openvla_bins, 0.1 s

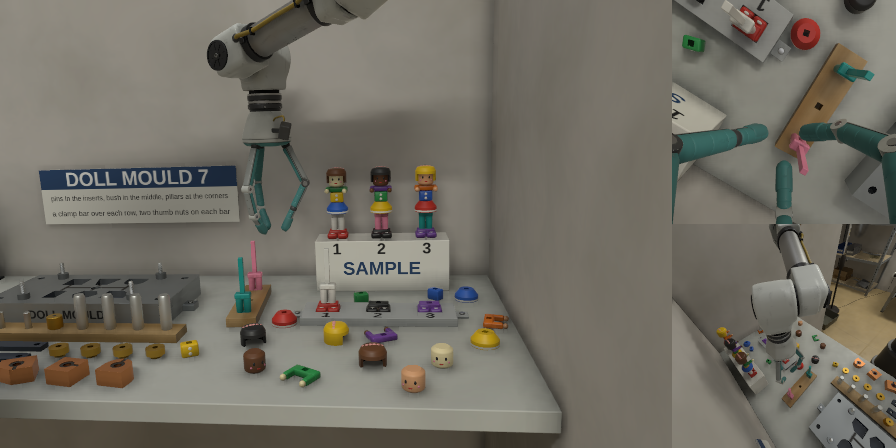R -116 2 1010, 3 98 19, -100 3 3, 32, tips 0 -23 199, 19 11 199, -19 11 199. Base. Camera 344, -3 -98 -20

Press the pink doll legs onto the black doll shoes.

123 131 133 128 128 128 47 128 128 128 128 128 128 128 128 128 128 128 128
